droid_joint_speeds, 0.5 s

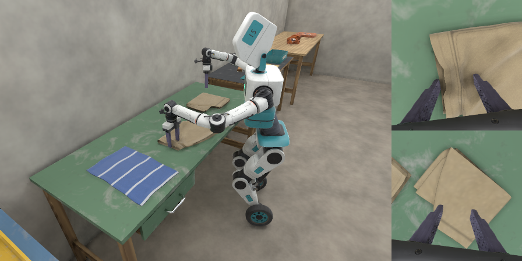R joints 95 63 -74 104 -83 109 38, 430 -331 978, 1 0 -100, 9 -100 1, 60. L joints 74 37 -67 67 -105 95 2, 581 279 821, 1 -6 -100, -41 -91 5, 72. Torso joints 291. Base. Camera 254 1509 1681, 12 -84 -52, -99 -13 -2

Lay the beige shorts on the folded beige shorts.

[0.00, -0.01, 0.00, -0.01, 0.00, 0.00, 0.00, 0.53, -0.03, -0.01, -0.01, -0.02, -0.01, -0.04, -0.01, 0.43, 0.000, 0.000, 0.000, 0.000]
